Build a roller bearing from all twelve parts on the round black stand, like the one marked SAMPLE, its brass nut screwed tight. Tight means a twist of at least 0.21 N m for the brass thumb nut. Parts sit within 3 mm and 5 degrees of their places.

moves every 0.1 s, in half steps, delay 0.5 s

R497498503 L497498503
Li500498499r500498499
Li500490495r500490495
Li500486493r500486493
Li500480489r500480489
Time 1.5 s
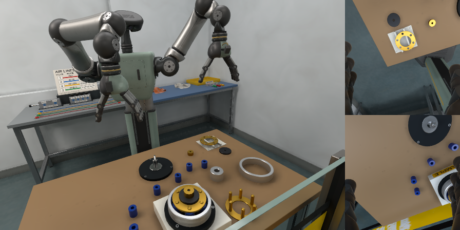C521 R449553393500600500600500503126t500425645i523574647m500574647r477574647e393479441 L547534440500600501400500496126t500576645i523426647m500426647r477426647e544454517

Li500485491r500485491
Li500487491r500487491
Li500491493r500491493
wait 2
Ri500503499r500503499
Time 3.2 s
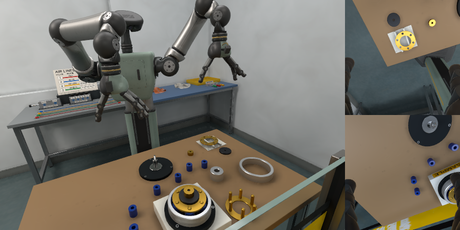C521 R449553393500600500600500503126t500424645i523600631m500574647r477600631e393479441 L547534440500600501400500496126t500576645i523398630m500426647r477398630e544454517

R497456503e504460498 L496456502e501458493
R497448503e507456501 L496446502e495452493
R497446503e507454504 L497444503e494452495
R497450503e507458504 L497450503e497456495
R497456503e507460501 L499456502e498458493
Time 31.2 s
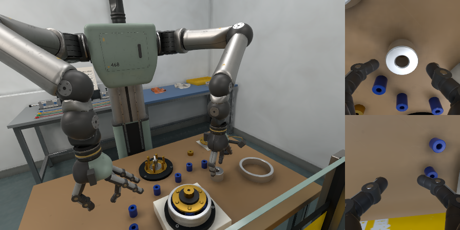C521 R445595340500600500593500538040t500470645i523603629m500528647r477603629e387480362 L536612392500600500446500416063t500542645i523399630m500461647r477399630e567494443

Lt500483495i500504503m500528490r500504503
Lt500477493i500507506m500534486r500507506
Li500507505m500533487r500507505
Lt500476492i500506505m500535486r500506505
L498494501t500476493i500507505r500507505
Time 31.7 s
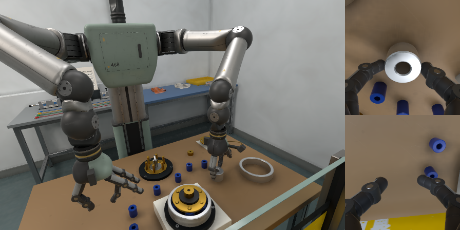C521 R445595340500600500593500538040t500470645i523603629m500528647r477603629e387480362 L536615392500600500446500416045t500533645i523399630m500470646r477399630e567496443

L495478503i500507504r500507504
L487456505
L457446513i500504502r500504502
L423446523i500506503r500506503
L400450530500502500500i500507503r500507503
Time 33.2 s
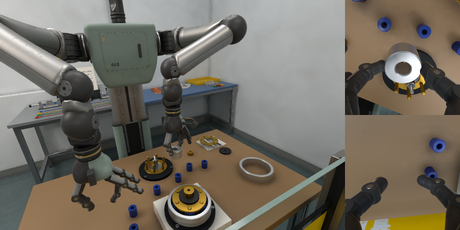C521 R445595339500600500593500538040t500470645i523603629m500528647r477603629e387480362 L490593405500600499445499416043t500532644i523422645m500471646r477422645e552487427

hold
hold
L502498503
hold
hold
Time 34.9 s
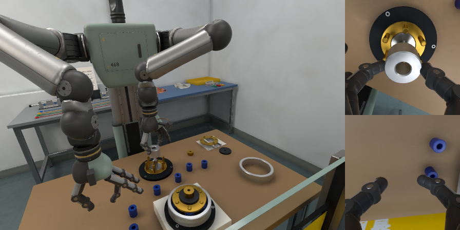C521 R445595339500600500593500538040t500470645i523603629m500528647r477603629e387480362 L474599410500600500444500417043t500532644i523422645m500471646r477422645e539493418

L501524502
L501526502e497516499
L501526502t500479494i500501500m500532489r500501500e497514499
L501520502t500483496m500526492e500510500
L501514502t500486497m500522494
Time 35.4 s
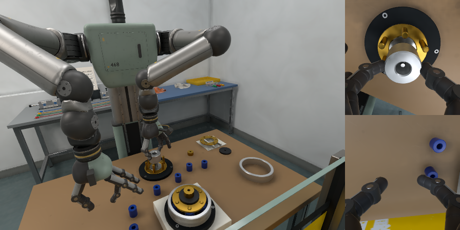C521 R445595340500600500593500538040t500470645i523603629m500528647r477603629e387480362 L474604410500600500444500417043t500532644i523422645m500471646r477422645e538497417

Lt500488497m500519495
Lt500489498m500517496
Lt500490498m500516496
Lt500491498m500515496
L501500502t500493499m500511498
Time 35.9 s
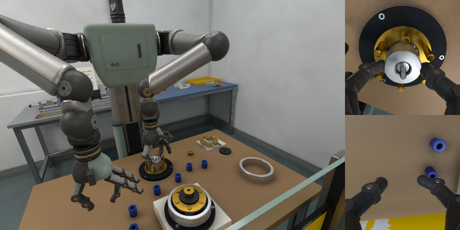C521 R445595340500600500593500538040t500470645i523603629m500528647r477603629e387480362 L474610410500600500444500417043t500532644i523423645m500471646r477423645e537501417

Lt500498500m500504500
Lt500501500m500500501
Lm500499500
Lt500501500
Lt500501500m500499499
Lt500503500i500498499m500497500r500498499
Lt500505500i500490495m500495500r500490495
Lt500504500i500486493r500486493
Lt500502500i500482490r500482490
Li500485490r500485490
L501498502i500490492r500490492
L501494502i500494495r500494495
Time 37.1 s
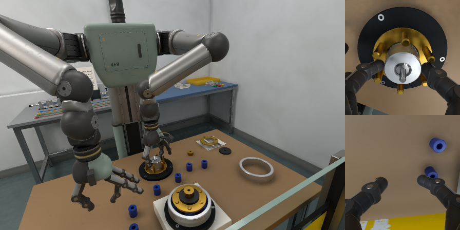C521 R445595339500600500593500538040t500470645i523603629m500528647r477603629e387480362 L474611410500600500444500417054t500537645i523417643m500465647r477417643e537501417

L501476502
L504460500500504500500t500498500i500498498m500502500r500498498
L524450482500526500500t500495500m500505500
L550454462500552500500
L567476448500568500500t500495500i500499499m500505500r500499499
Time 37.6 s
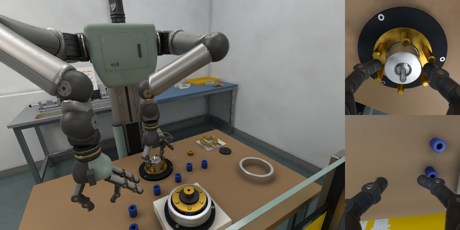C521 R445595339500600500593500538040t500470645i523603629m500528647r477603629e387480362 L474610410500600500444500417056t500538645i523400631m500464647r477400631e537501417

L576502440500574500500t500495500m500505500
L578520439500576500500i500500501m500505499r500500501
L569530447500576500500t500490498i500504504m500515496r500504504e508490507
L545536465499572498500t500499500i500501500m500501500r500501500
L521534484497562499500e495514496
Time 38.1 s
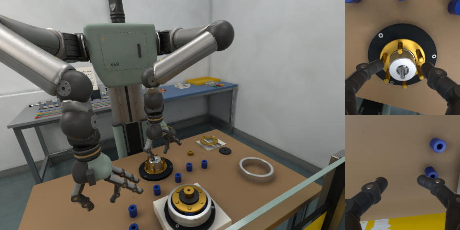C521 R445595340500600500593500538040t500470645i523603629m500528647r477603629e387480362 L483601402500600500420500439048t500534645i523398629m500468647r477398629e544490421

L505522497498536501500i500497497r500497497e503520501
L501506502500512500500i500498498r500498498e503512501
hold
hold
hold
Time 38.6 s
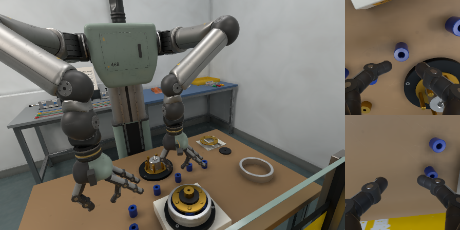C521 R445595339500600500593500538040t500470645i523603629m500528647r477603629e387480362 L498609390500600500400500502035t500528644i523401632m500475646r477401632e546489422

Li500497498r500495496
hold
L498498501i500496496
Li500497497r500497497
hold
L499498503r500498498
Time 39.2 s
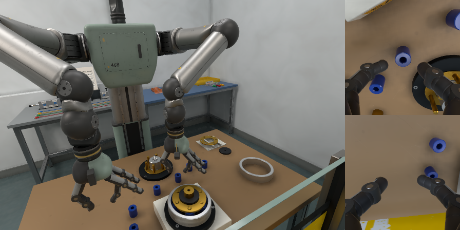C521 R445595339500600500593500538040t500470645i523603629m500528647r477603629e387480363 L498610390500600500400500507039t500530645i523402633m500473646r477402633e546491422

Li500499499r500497497
L499504503
L500512504
L500520504t500497500m500503500r500498498
L502522503t500493500m500507500
L501518502t500490500m500510500
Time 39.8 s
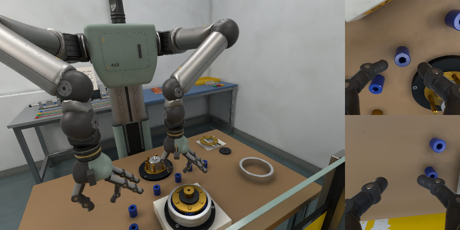C521 R445595339500600500593500538040t500470645i523603629m500528647r477603629e387480362 L498610390500600500400500507039t500530645i523398629m500473646r477400631e546491422

L499512503t500489500m500511500r500497497
L499506503t500497499m500504499r500497497
Lt500491497i500503503m500514495r500499499
Lt500483493i500506505m500526487r500502501
Lt500478490i500506505m500532483r500504503
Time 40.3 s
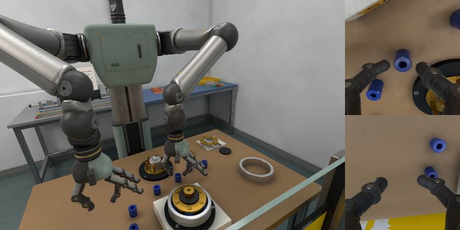C521 R445595339500600500593500538040t500470645i523603629m500528647r477603629e387480362 L498615390500600500400500507028t500525645i523397629m500478647r477401632e546494422

Li500506505r500505504
L499486503t500478491i500506505m500531484r500503502
L498460504i500507505m500532484r500502501
L478432510t500479491i500507505r500502501
L447414524i500507504r500504503
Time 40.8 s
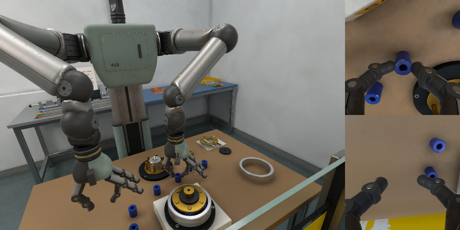C521 R445595339500600500593500538040t500470645i523603629m500528647r477603629e387480362 L498616390500600500400500507019t500520644i523402633m500483645r477406636e545495422

L417422536i500506504m500532483r500506503
L399448542i500505503r500504502
L408484537i500505502
L438514524i500502501r500504502
L470524512i500502501
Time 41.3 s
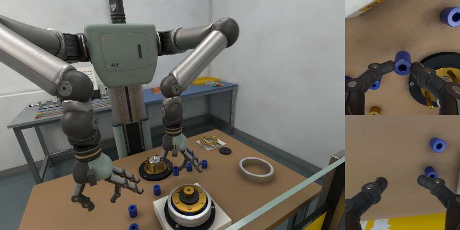C521 R445595339500600500593500538040t500470645i523603629m500528647r477603629e387480362 L493603392500600500400500507018t500519644i523411640m500483646r477411640e545487422

L491514508i500504502r500504502
Li500503501r500503501
hold
Li500502501r500503501
hold
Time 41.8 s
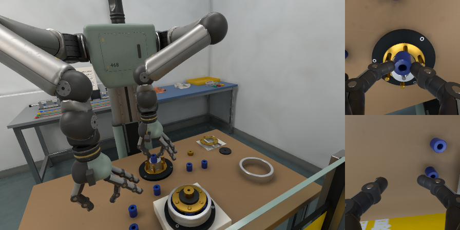C521 R445595339500600500593500538040t500470645i523603629m500528647r477603629e387481362 L473600400500600500400500507018t500519644i523417643m500483646r477418643e534488415

L501500502
L501504502
L499510503
L498512504
L499514503
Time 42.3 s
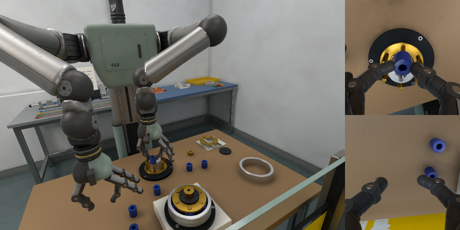C521 R445595340500600500593500538040t500470645i523603629m500528647r477603629e387480362 L473600400500600500400500507018t500519644i523421645m500483646r477422645e534488415

L501520502
L501528502e495512496
L501530502e495516496
L501530502t500482493m500529486
L501524502t500486495i500501500m500523490
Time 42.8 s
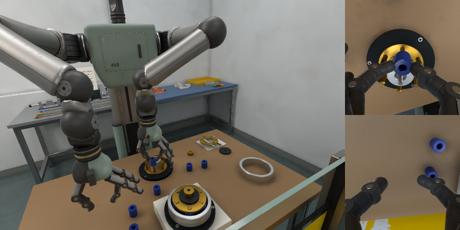C521 R445595339500600500593500538040t500470645i523603629m500528647r477603629e387480362 L473603400500600500400500507018t500519644i523422645m500483646r477422645e533490415

L501514502t500489496m500519492
Lt500491497m500516494
Lt500492498m500513496
L501500502t500493498i500499500m500511496
Lt500493498m500510497
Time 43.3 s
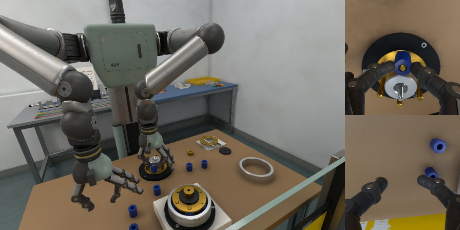C521 R445595339500600500593500538040t500470645i523603629m500528647r477603629e387480362 L473611400500600501400500507019t500519644i523423646m500483646r477422645e532495414

Lt500495499m500507498
Lt500498499i500501500m500503499
Lt500501500m500500499
Lm500499500
Lt500501500
Lt500501500m500499500
Lt500503500m500498500
hold
Li500497499m500498500r500497499
Li500487493m500498500r500487493
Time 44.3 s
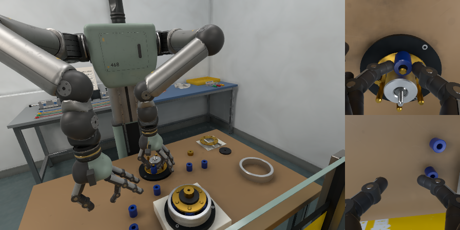C521 R445595339500600500593500538040t500470645i523603629m500528647r477603629e387480362 L473612400500600500400500507023t500522645i523423646m500481646r477422645e532495414

L501494502i500486492r500483491
L501472502i500484490r500484490
L505452504500494500500t500502500i500488492m500497500r500488491
L520448507498464501500t500505500i500491493m500494500r500492493
L541456511500430500500i500493494
L558472513500412500500i500495496r500497497
L567490512500406500500i500497498
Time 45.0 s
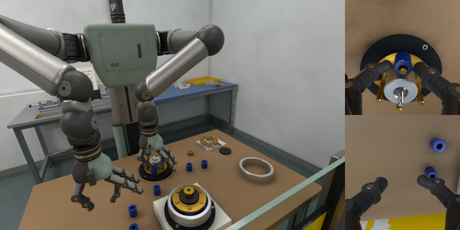C521 R445595339500600500593500538040t500470645i523603629m500528647r477603629e387480362 L473611400500600500400500507029t500525645i523412639m500478646r477408638e532494414

L568502514501402502500i500498499r500499499e560512544
L565510513501402502500e556516542
L567512512500402500500e553518544
L565514513500404500500
L565514513500404500500
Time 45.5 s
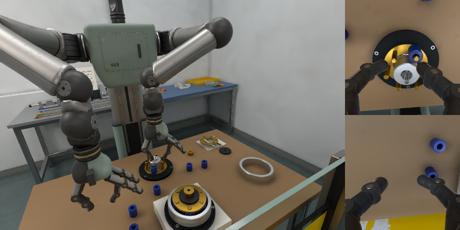C521 R445595339500600500593500538040t500470645i523603629m500528647r477603629e387480362 L483600401500600500410500456039t500529645i523398630m500472646r477399630e545491422

L562516511500404500500
L547526510500410500500
L529534506500422500500
L513524502498452501500e506518510
hold
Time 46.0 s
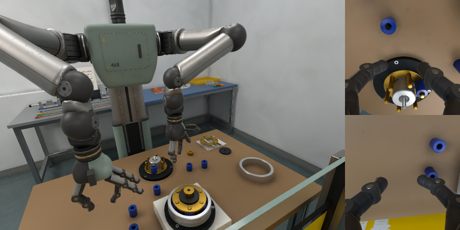C521 R445595339500600500593500538040t500470645i523603629m500528647r477603629e387480363 L501603404500600500481500402040t500530645i523397629m500472646r477398629e560496434

hold
hold
L496508505
L495518507t500498500m500501500
L496524505502500499500t500495500m500505500
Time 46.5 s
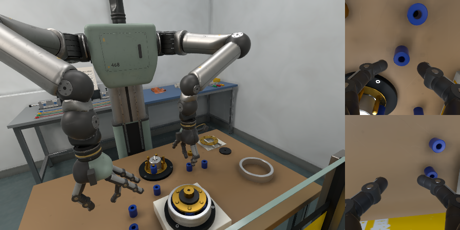C521 R445595340500600500593500538040t500470645i523603629m500528647r477603629e387480362 L510610405499600500544500410040t500530645i523397629m500472646r477398629e565501440

L498520501t500492500m500508500
L499516503t500489500m500510500
L499510503t500489500m500511500
Lt500495499i500501501m500508498r500501501
Lt500488495i500504503m500519492r500503502
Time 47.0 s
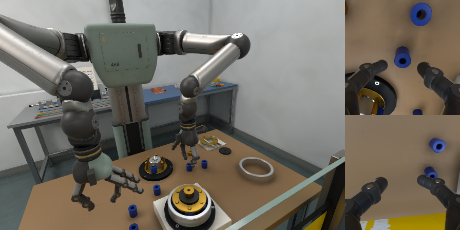C521 R445595340500600500593500538040t500470645i523603629m500528647r477603629e387480362 L510613406500600500544500410039t500529645i523397629m500472646r477398629e564503440

Lt500481491i500507505m500531484r500505504
Lt500479490i500506505m500531483r500506505
L498494501t500478490i500506505m500533483r500506505
L497472502i500507505r500506505
L487446505i500507505r500507504
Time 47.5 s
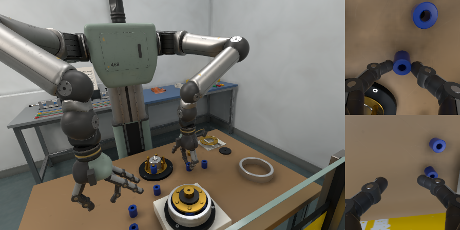C521 R445595340500600500593500538040t500470645i523603629m500528647r477603629e387480362 L510616406500600500544500410021t500520645i523398629m500481647r477398630e563505439

L453428515i500507504r500507504
L416424527i500507504r500507504
L393436531i500507504r500505503e444462435
L393462531i500507504r500505503e428460426
L418496526r500505503e437484442
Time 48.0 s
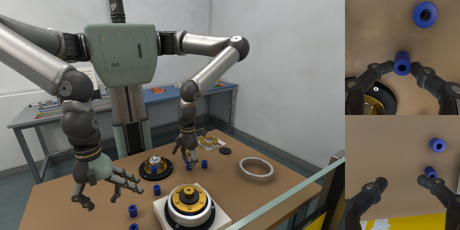C521 R445595339500600500593500538040t500470645i523603629m500528647r477603629e387480362 L509612406500600500544500410018t500519644i523408638m500482646r477407636e564502439

L453522515r500505503
L480522509r500505503
hold
hold
hold
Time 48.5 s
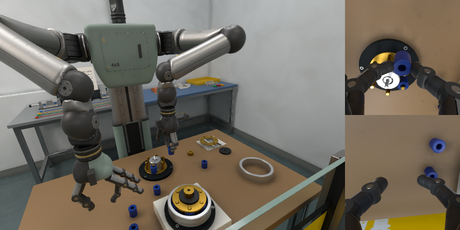C521 R445595340500600500593500538040t500470645i523603629m500528647r477603629e387480362 L486597413500600500544500410018t500519644i523418644m500482646r477416642e550494425

L498504501
L497508499
L500512500
L501514502
L501520502
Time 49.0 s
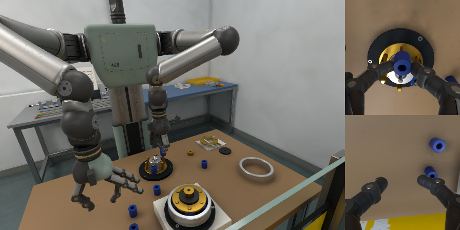C521 R445595340500600500593500538040t500470645i523603629m500528647r477603629e387481362 L483601414500600500544500410018t500519644i523420645m500482646r477421645e547496423

L499528503
L499532503
L501530502t500481492i500501500m500529486r500501500
L501522502t500486494m500523490
L501514502t500489496i500501500m500518493
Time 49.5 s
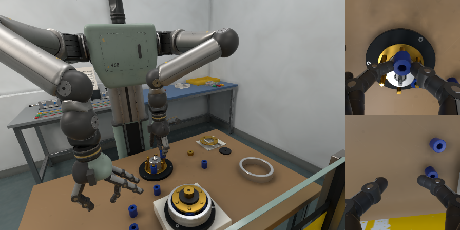C521 R445595339500600500593500538040t500470645i523603629m500528647r477603629e387481362 L482604414500600500544500410018t500519644i523420645m500482646r477422645e547499423

L499506503t500491497i500502501m500515495
L499502503t500492498m500513496
Lt500493498i500501500m500512496
Lt500493498m500510497
Lt500495499m500507498
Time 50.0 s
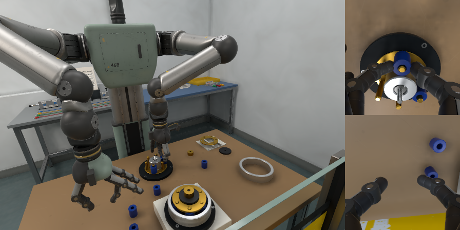C521 R445595339500600500593500538040t500470645i523603629m500528647r477603629e387481362 L482611414500600500544500410019t500519644i523421645m500482646r477423645e546504423

Lt500498499m500503499
Lt500501500m500501500
Lm500499500
Lt500501500
Lt500501500m500499500
Lt500503500m500498500
hold
Li500497499r500497499
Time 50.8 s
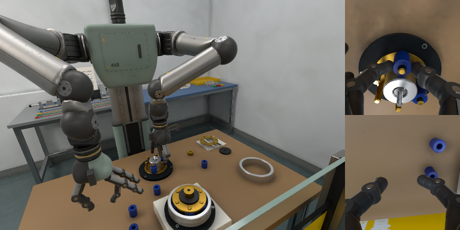C521 R445595340500600500593500538040t500470645i523603629m500528647r477603629e387481362 L482612414500600500544500410022t500521645i523423645m500481646r477423645e546505423

Li500486493m500499500r500487493
Li500485492r500486492
Li500486492m500499500r500486492
L501492502i500487491r500488492
L501470502i500491492r500490493
L508448502500496500500t500502500m500498500r500493494
L547444498500472500500t500506500i500496496m500495500
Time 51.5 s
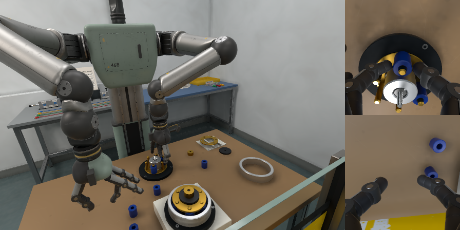C521 R445595339500600500593500538040t500470645i523603629m500528647r477603629e387481362 L482612414500600500544500410028t500524645i523415641m500478646r477416642e546505423

L591458494500446500500i500498498e574460561
L623478489498430501500t500504500i500495496
L636498489498426501500r500499499
L633516491500428500500i500497497
L621526490500428500500i500497497
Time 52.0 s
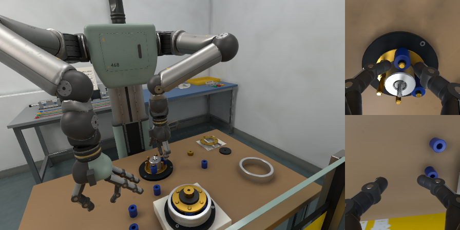C521 R445595339500600500593500538040t500470645i523603629m500528647r477603629e387481362 L484605414500600500547500412031t500525645i523402633m500476646r477399631e551499426

L582534494500432500500i500497497
L542536497500440500500i500497498
L515524498500464500500e502510503
Li500497497e498502497
L498498501
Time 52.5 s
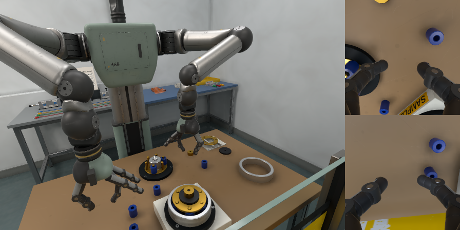C521 R445595340500600500593500538040t500470645i523603629m500528647r477603629e387480362 L518603410500600500591500459039t500529645i523401632m500472647r477398629e572497450

hold
L499500503
L498510501
L498518501t500498500m500502500
L497522502t500495500m500505500
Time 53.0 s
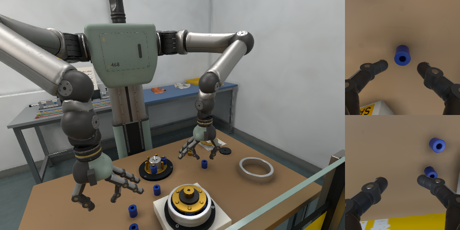C521 R445595339500600500593500538040t500470645i523603629m500528647r477603629e387480362 L527610409500600500600500493039t500530645i523398630m500472646r477397629e573500453

L498522501t500492500m500508500
L498516501t500489500m500510500
L498510501t500494500m500505500
Lt500494498i500502502m500510497r500502502
Lt500487495i500506505m500521491r500505504
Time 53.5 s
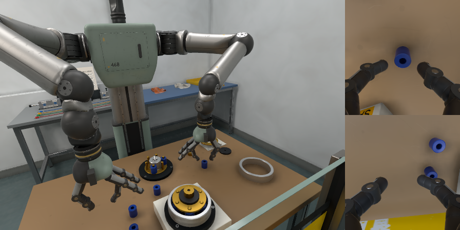C521 R445595340500600500593500538040t500470645i523603629m500528647r477603629e387480362 L527612409500600500600500493038t500529645i523397629m500473646r477397629e573502453

Lt500479490m500532483r500506505
Lt500479490i500506505m500532483r500506505
L498494504t500478491i500506505m500532484r500506505
L495476503t500484494i500507505m500525489r500507505
L486456503t500491497i500507505m500516494r500507505
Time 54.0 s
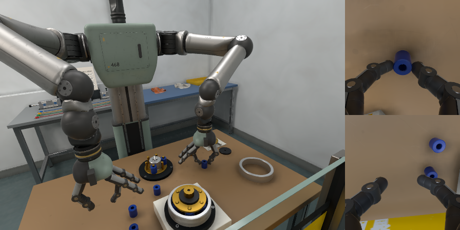C521 R445595340500600500593500538040t500470645i523603629m500528647r477603629e387480362 L527616409500600500600500493021t500521645i523398630m500481646r477398630e572504452

L452450509i500507504m500515495r500507504e489478476
L418450517t500491497i500507504r500507504e477480456
L395450521i500506504r500507504e461482437
L386454522t500490497i500506503m500517494r500507504
L378462524t500491497m500516494r500506503e430476411
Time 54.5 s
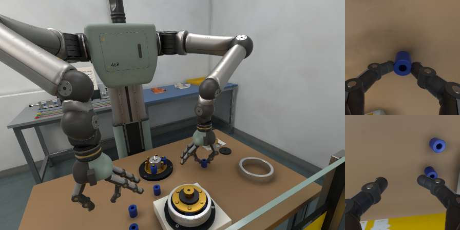C521 R445595340500600500593500538040t500470645i523603629m500528647r477603629e387480362 L526613409500600500600500493019t500519644i523408638m500483646r477408637e573502453

L380474525t500488496i500502501m500519493e415480408
L384486523t500489496i500503501m500517493r500503501e406488413
L396500520t500487495m500520491e408488424
L424514516t500488496m500518493r500502501e428498447
L456522511t500490497i500502501m500515495e457516474
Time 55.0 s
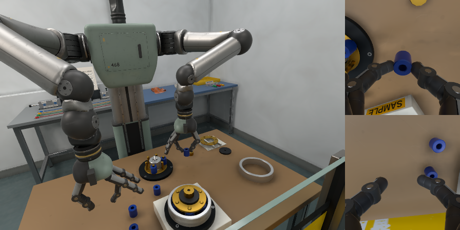C521 R445595340500600500593500538040t500470645i523603629m500528647r477603629e387480362 L502600414500600499600500493020t500520644i523418644m500482646r477418644e561496436

L481516506
hold
Lm500515494
hold
hold
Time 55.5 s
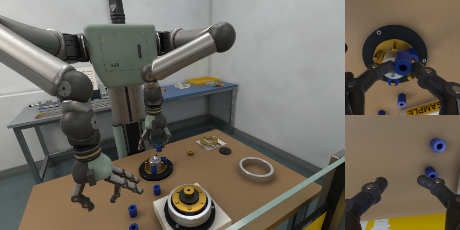C521 R445595339500600500593500538040t500470645i523603629m500528647r477603629e387480362 L475600419500600500600500493019t500520644i523422645m500483646r477422645e540495418

L501500502
L501504502
L501508502
L499512503
L499520503
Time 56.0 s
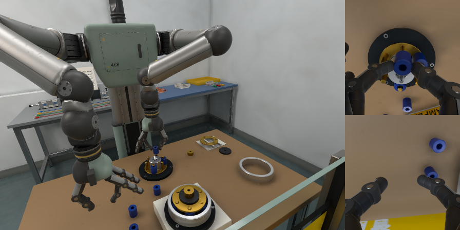C521 R445595340500600500593500538040t500470645i523603629m500528647r477603629e387480362 L474601419500600500600500493020t500520645i523423646m500482646r477423646e539496418

L501528502
L501532502
L501530502t500492497m500513495
L499522503t500494498m500510497
L499516503t500496499i500499499m500507498r500499499
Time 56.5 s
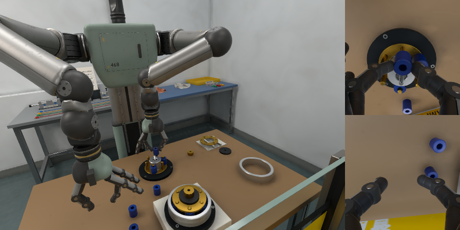C521 R445595339500600500593500538040t500470645i523603629m500528647r477603629e387480362 L474604419500600500600500493020t500520645i523423646m500482646r477423646e539498418

Lt500497499i500496498m500506498r500496498
Lt500497499i500493496m500505498r500493496
Lt500497499i500491496m500504498r500491496
Li500492496m500504499r500492496
Li500494497r500494497
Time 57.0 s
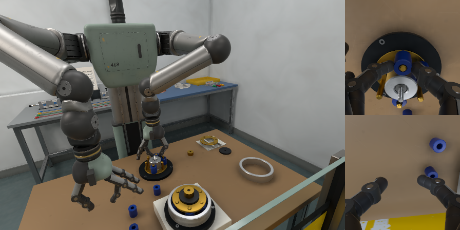C521 R445595339500600500593500538040t500470645i523603629m500528647r477603629e387480362 L474611419500600500600500493020t500520645i523423646m500482646r477423646e539504418

hold
L501500502i500497498r500497498
L502500503
hold
hold
